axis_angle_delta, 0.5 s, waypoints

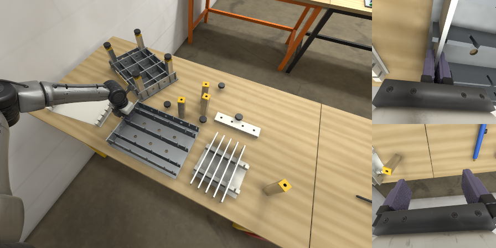R 480 -450 309, 0 0 -100, 0 -100 0, 94. L 502 455 42, 0 0 -100, -5 -100 0, 5. Base. Head 23 60. Camera 221 26 707, 46 19 -87, 39 -92 0

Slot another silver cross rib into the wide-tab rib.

right position: 0.0 0.0 0.0
left position: 0.1 0.0 -0.2; rotation: 0.52 -0.75 -0.42 0.2; gripper: 1.9
base: 0.0 0.1 0.0
